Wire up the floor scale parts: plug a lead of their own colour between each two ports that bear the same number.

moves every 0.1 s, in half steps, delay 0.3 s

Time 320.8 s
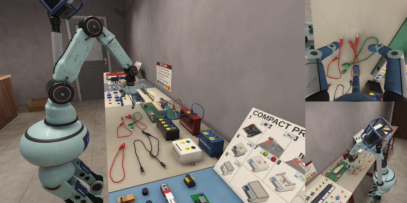C519 R459598522496600502599504514070t500450647i533518640m464521644e420471480

Rt500512489i496497500m508496499
R498500498500500500500t500510493i497498500m505497499
Rt500508497
R500500500t500506499
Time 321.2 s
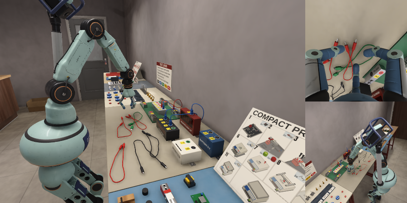C519 R458604524500600500597500523042t500465638i522513633m476514633e422474483

Rt500505500
Rt500498500i492496496m508495496
R500500500t500502500i500500499m501500500
R500504500i501501501m499501501
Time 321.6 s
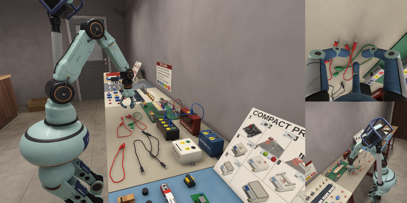C519 R458604524500600500597500523031t500475633i520511633m480512633e422474483

R500524500
R498546498i502501501
R498556498
R498556498500498500500
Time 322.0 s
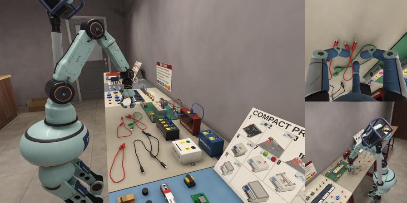C519 R458605524500600500597500523028t500477633i518511632m482511632e423475484

R500544498
R500532500
R500522500
R500512500
